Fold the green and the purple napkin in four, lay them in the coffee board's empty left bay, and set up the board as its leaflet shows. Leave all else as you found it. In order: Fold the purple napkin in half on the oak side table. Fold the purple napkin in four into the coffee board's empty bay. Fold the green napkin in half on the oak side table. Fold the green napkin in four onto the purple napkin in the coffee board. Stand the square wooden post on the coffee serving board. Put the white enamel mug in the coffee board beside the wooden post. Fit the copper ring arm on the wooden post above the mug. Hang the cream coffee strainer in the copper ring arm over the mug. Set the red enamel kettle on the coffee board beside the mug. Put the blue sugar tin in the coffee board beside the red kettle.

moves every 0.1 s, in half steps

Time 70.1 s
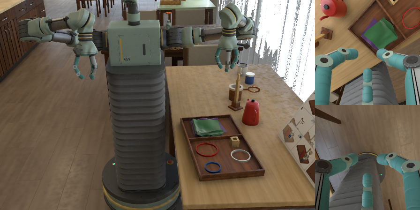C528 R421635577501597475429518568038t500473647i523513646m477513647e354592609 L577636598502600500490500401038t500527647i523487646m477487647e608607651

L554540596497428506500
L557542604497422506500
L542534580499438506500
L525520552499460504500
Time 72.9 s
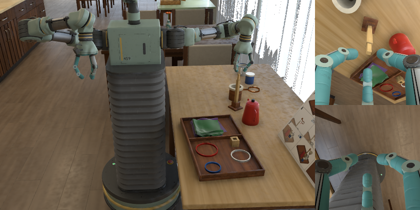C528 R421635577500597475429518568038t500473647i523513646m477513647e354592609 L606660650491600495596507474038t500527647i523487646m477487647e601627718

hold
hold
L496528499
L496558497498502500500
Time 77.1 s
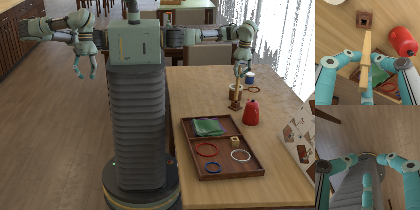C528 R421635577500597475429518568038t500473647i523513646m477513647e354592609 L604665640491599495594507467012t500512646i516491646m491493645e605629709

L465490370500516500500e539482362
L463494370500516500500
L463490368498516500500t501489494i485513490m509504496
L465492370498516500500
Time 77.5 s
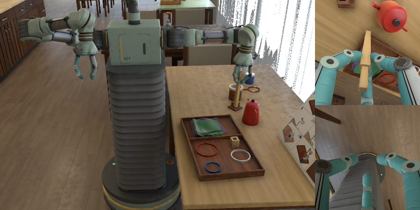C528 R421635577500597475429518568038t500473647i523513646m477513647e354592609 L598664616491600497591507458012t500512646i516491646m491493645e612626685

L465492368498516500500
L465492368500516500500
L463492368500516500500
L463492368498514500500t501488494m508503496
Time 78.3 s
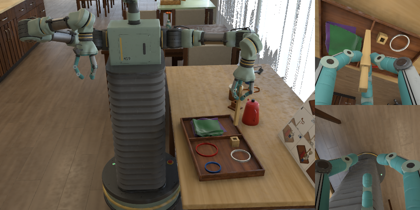C528 R421635577500597475429518568038t500473647i523513646m477513647e354592609 L587662569490599499581508442012t500512646i516491646m491494645e605616638

L474524406498512500500t501488494
L482534441498510500500t502488494
L490524472t502488494m506503497
Lt502488493
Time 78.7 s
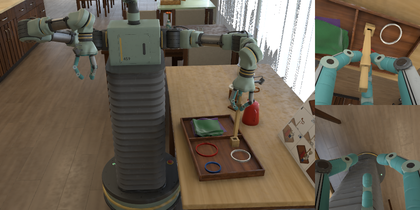C528 R421635577500597475429518568038t500473647i523513646m477513647e354592609 L584667556490599499577507437012t500512646i516491646m491494645e599616626

Lt502488493
Lt502488493i484513489
Lt502488494
L498500500500502500500t502488494m506502497
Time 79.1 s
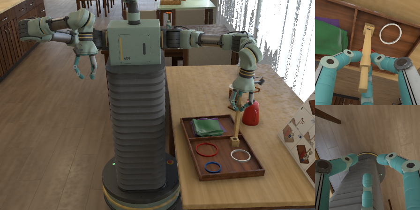C528 R421635577500597475429518568038t500473647i523513646m477513647e354592609 L584667556490599499577507437012t500512646i516491646m491494645e599616626

L496502497502508498500t502489494
L494506497502512498500t502488493i484514489
L494508497502512498500t502488493
L494508499500508498500t502488494
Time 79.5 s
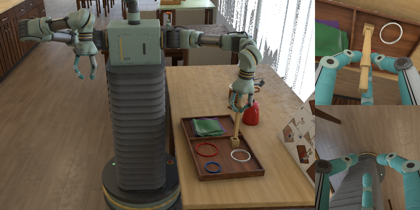C528 R421635577500597475429518568038t500473647i523513646m477513647e354592609 L583669555491600501573507432012t500512646i516491646m491493645e598616625

L496510499500506498500t502489494
L496510501t502489494
L498510502t502488494m505502498
L498510502t502488494
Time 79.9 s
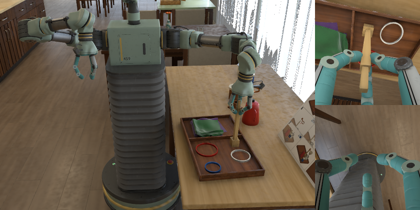C528 R421635577500597475429518568038t500473647i523513646m477513647e354592609 L583671554492600501572507431012t500512646i516491646m491493645e597617624

L498510502t502488494
L497512504t502489494
L499512504t502489494
L499512504t502489494
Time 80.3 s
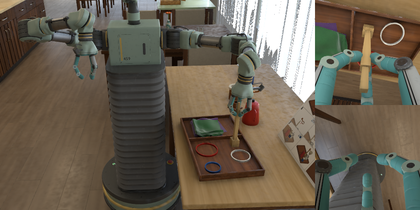C528 R421635577500597475429518568038t500473647i523513646m477513647e354592609 L583673554492600501572507430012t500512646i516491646m491493645e597618624

L500512502t502489494
L498512502t502489494
L498512502t502489494m505503498
L498512502t502489494
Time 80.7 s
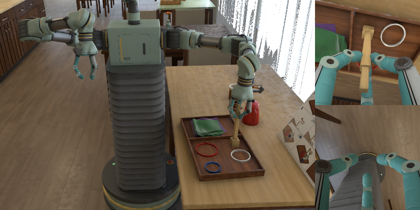C528 R421635577500597475429518568038t500473647i523513646m477513647e354592609 L583676554491600501572507431012t500512646i516491646m491493645e597619624

L500512502t502489494
L499512504t502488494
L499512504t502488494
L498510502500500500500t502488494m504503497
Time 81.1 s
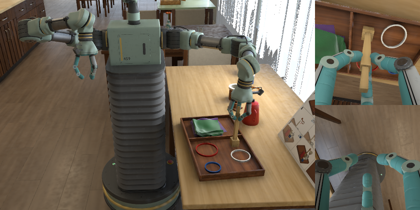C528 R421635577500597475429518568038t500473647i523513646m477513647e354592609 L583678555491600501572507430012t500512646i516492646m491493646e598621624

L498510502t502489494
Lt502489494
L500496502t502489494
L500496502t502489494
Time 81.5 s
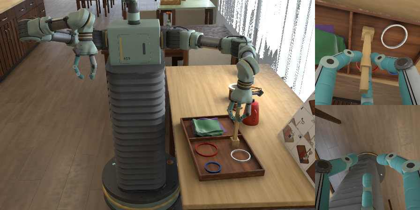C528 R421635577501597475429518568038t500473647i523513646m477513647e354592609 L583679555491600501572507430012t500513645i516492645m491493645e597621624

Lt502489494m504503498
Lt502488494
Lt502489494
Lt502489494
Lt501491496i487511492m503503499
Lt500496498i495504497m501501499
Lt500501500i501500500m499500500
Lt500502500i502499500m498499500
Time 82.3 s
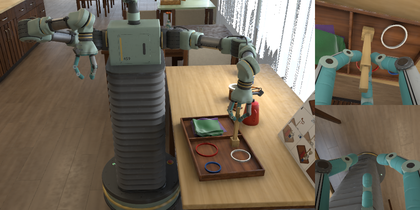C528 R421635577500597475429518568038t500473647i523513646m477513647e354592609 L583679554491600501572507430015t500514646i517491646m490493645e597621624

Lt500503500i502499500m497498500
Lt500504500i503498500m496498500
Lt500514500i510494500m488493501
Lt500521500i517490500m481490501
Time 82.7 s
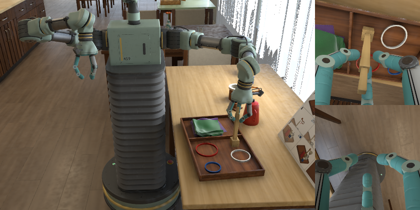C528 R421635577500597475429518568038t500473647i523513646m477513647e354592609 L583679554491600501572507431030t500523646i523487646m483489646e597621624

Lt500526501i522487501m475487501
Lt500525501i522487501m475487501
Li514492500
Lt500509500i506496500m490494500
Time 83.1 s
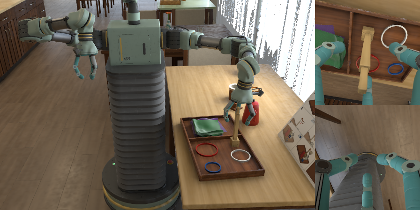C528 R421635577500597475429518568038t500473647i523513646m477513647e354592609 L583679554491600501572507431085t500550647i545474647m457476647e597621624

hold
hold
hold
hold
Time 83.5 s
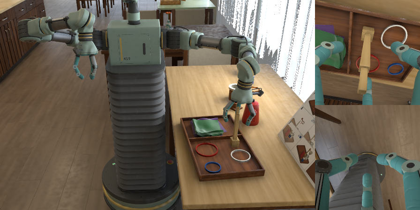C528 R421635577500597475429518568038t500473647i523513646m477513647e354592609 L583679554491600501572507431088t500552647i545474647m455474647e597621624

L497494504
hold
L498490502
L498468502
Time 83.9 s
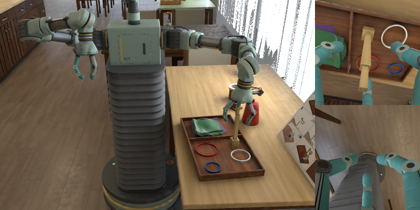C528 R421635577500597475429518568038t500473647i523513646m477513647e354592609 L583678555491600501572507431088t500552647i545474647m455474647e598621624

L498438502
L498416502
L499410506
L508426533490488503500
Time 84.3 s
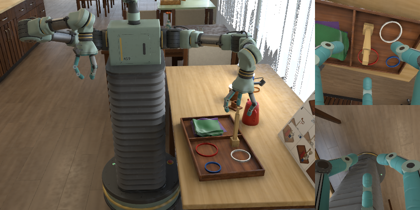C528 R421635577500597475429518568038t500473647i523513646m477513647e354592609 L583665555491600501572507431088t500552647i545474647m455474647e597615624

L519450567477472507500
L535484604468460510500
L542510625466458514500
L543524633466458516500
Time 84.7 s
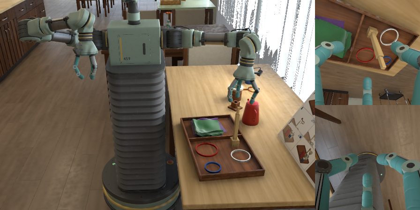C528 R421635577500597475429518568038t500473647i523513646m477513647e354592609 L589663571488597480585500448088t500552647i545474647m455474647e608619647

L541528633467460518500
L539528632467460520500
Re500502498 L539530632469462522500e494520709
L538530634472464525500e475524702
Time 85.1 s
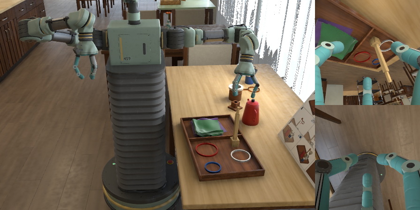C528 R421635577501597475429518568038t500473647i523513646m477513647e354592609 L596669594485590458595502469088t500552647i545474647m455474647e612623684

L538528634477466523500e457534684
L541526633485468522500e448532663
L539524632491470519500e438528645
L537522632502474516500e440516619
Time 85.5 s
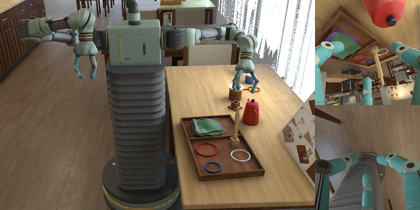C528 R421635577500597475429518568038t500473647i523513646m477513647e354593609 L603673617483583447598512488088t500552647i545474647m455474647e603629715

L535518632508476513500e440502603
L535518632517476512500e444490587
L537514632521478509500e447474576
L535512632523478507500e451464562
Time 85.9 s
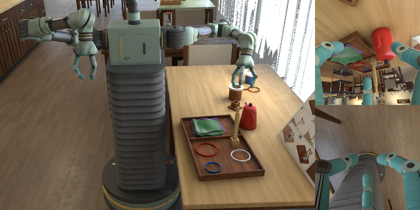C528 R421635577500597475429518568038t500473647i523513646m477513647e354592609 L609677640484586452598520503088t500552647i545474647m455474647e592628732

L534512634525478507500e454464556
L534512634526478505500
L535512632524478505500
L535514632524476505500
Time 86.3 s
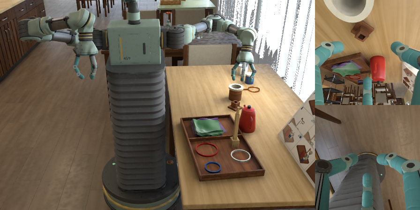C528 R421635577500597475429518568038t500473647i523513646m477513647e354592609 L615680663487592463596522520088t500552647i545474647m455474647e583621741

L535512630524476503500
L530512619522478503500e466468526
L526510604518482502500e474448515
L524510594516484502500e485400492
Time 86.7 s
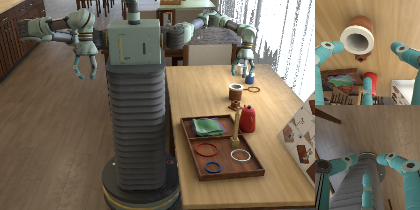C528 R421635577500597475429518568038t500473647i523513646m477513647e354593609 L620682684488595472592521534088t500552647i545474647m455474647e577614746

L527510602518482500500e494364471
L533510617520478499500e499374462
L535510628522476499500e498416469
L536512634522474499500e498458484
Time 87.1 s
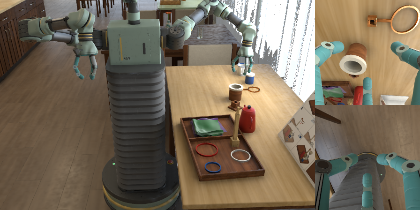C528 R421635577500597475429518568038t500473647i523513646m477513647e354592609 L626685704491598483586516548088t500552647i545474647m455474647e576594741

L534514634522474499500
L534514634523474497500
L535514632523476497500
L535514632521476495500
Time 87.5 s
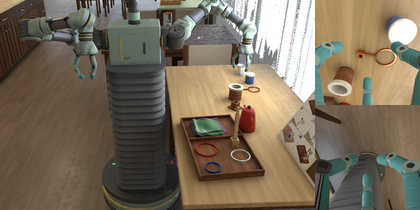C528 R421635577500597475429518568038t500473647i523513646m477513647e354592609 L632688728493600495578508563088t500552647i545474647m455474647e576593741

L535514632521476495500
L535514632521474495500
L535514632521474493500e516540502
L535514632521474493500e518550502
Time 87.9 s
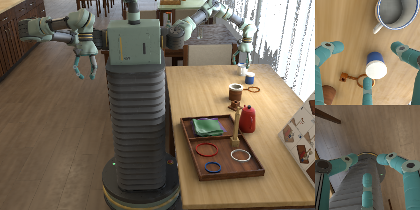C528 R421635577501597475429518568038t500473647i523513646m477513647e354593609 L638691751497600506567498574088t500552647i545474647m455474647e578598741

L535516632521474493500
L533514628521476493500
L522508592517484494500
L510502548509492495500
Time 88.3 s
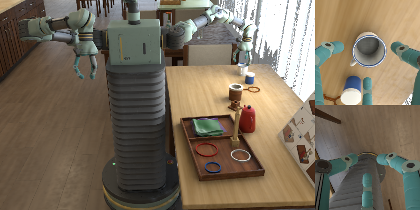C528 R421635577500597475429518568038t500473647i523513646m477513647e354593609 L644693771498599516557487581088t500552647i545474647m455474647e583608740

L502498514
hold
hold
L500520500502500500500
